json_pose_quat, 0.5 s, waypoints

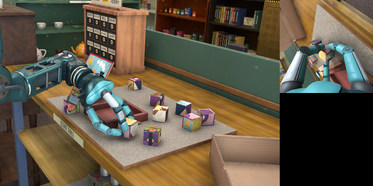R 386 45 44, 54 -45 -71, -15 78 -61, 32, tips 0 -14 152, 12 7 152, -39 22 153. Base. Camera 241 -718 406, 23 92 -33, 97 -22 4
{"arm": {"position": [0.386, 0.045, 0.044], "rotation": [0.248, -0.162, 0.910, -0.289], "gripper": 0.032, "thumb": [0.000, -0.014, 0.152], "index": [0.012, 0.007, 0.152], "middle": [-0.039, 0.022, 0.153]}, "base": [0.000, 0.000, 0.000]}

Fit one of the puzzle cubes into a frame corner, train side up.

{"arm": {"position": [0.393, 0.044, 0.067], "rotation": [0.350, 0.001, 0.923, -0.161], "gripper": 0.029, "thumb": [0.000, -0.013, 0.153], "index": [0.012, 0.007, 0.153], "middle": [-0.035, 0.020, 0.152]}}
